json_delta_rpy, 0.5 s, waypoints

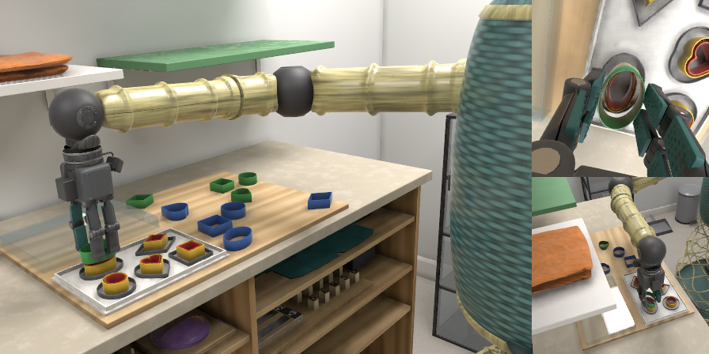R 757 243 76, 0 0 -100, -97 22 0, 43. Camera 47 834 469, 49 -82 -31, -86 -50 -4

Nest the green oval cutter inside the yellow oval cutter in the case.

{"arm": {"position": {"x": 1.2, "y": -1.1, "z": -23.5}, "rotation": {"roll": 0.0, "pitch": 0.0, "yaw": 0.2}, "grip": 0.34}}
